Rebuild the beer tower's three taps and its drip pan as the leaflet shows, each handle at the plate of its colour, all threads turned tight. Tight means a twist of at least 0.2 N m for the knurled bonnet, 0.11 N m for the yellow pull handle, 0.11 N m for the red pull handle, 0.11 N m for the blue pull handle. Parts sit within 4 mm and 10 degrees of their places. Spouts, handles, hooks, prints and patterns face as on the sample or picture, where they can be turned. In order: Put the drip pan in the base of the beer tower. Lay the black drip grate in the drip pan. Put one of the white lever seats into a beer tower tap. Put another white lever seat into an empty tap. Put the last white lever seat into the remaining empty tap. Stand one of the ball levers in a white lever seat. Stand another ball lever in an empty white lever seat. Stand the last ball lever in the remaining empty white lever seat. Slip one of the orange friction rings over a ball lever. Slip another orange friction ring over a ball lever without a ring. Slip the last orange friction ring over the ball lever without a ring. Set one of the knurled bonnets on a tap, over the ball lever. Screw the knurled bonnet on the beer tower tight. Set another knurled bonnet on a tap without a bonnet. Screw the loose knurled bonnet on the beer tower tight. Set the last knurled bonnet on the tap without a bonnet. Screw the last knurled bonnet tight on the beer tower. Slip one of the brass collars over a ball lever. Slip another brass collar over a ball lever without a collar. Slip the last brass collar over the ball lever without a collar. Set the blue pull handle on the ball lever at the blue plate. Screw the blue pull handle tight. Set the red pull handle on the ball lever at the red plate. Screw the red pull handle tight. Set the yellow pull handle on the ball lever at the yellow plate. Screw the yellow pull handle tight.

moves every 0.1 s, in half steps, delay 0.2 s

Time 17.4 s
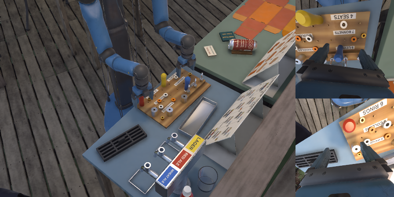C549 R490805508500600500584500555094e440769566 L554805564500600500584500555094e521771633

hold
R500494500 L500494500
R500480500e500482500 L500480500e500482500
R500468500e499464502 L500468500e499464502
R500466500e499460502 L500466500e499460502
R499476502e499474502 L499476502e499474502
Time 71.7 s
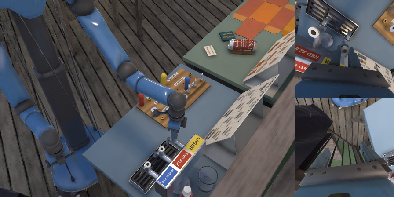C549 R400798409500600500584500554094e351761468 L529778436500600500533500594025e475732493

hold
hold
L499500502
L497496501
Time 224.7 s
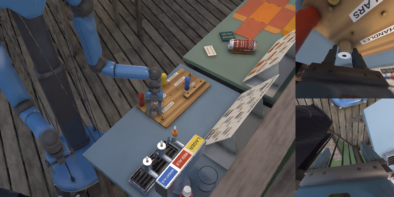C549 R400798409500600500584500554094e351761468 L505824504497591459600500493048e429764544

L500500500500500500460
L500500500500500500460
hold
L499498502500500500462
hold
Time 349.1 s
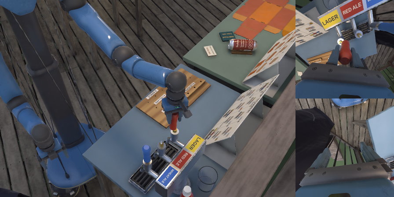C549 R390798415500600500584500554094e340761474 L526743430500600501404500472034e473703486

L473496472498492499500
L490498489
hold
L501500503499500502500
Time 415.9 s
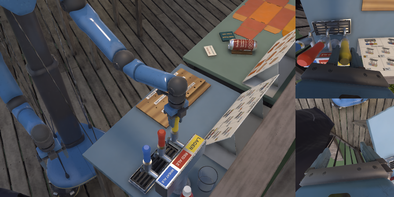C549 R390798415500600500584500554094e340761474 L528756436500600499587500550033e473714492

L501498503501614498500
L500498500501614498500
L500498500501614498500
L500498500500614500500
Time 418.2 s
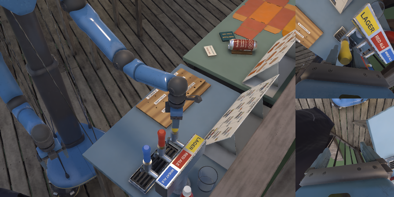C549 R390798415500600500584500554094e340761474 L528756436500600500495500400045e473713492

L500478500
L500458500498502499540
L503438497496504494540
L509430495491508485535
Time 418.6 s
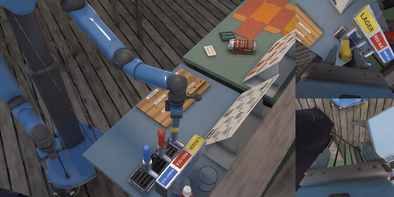C549 R390798415500600500584500554094e340761474 L528753436500600500495500400052e473713492

L509442495481514474500
L505458498474520464500
L503466499470522460500
L492462507470524460500
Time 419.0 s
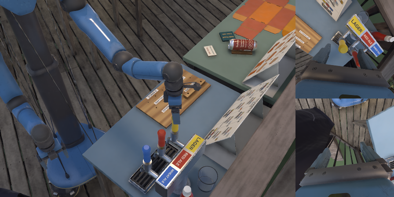C549 R390798415500600500584500554094e340761474 L530740435515598489486491401086e472715493

L475456526472526461500
L461456537476524465500
L459464538486514478500
L465476530
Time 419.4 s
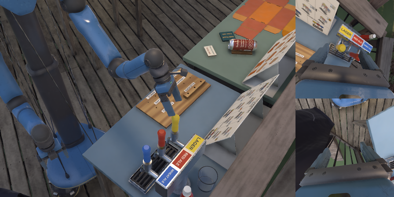C549 R390798415500600500584500554094e340761474 L528732438536587466466478409094e464733501

L481490513
L497500503
hold
hold
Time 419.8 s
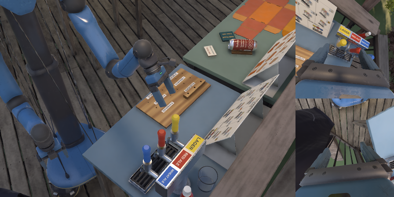C549 R389797416500600500584500554094e340761474 L520726444542581458458476412094e460739506

hold
hold
L497498501
hold
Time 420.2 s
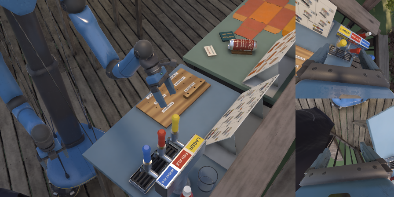C549 R390798415500600500584500554094e340761474 L521726444542581458458476412094e460739506

hold
hold
hold
hold
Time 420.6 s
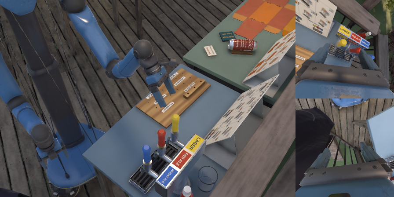C549 R390798415500600500584500554094e340761474 L521726444542581458458476412094e460739506

hold
hold
hold
hold
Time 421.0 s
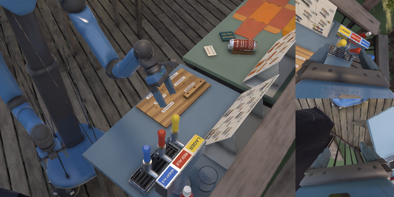C549 R390798415500600500584500554094e340761474 L521726444542581458458476412094e460739506

hold
hold
hold
hold
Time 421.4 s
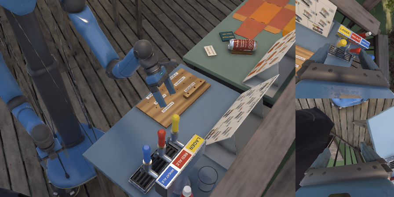C549 R390798415500600500584500554094e340761474 L521726444542581458458476412094e460739506

done
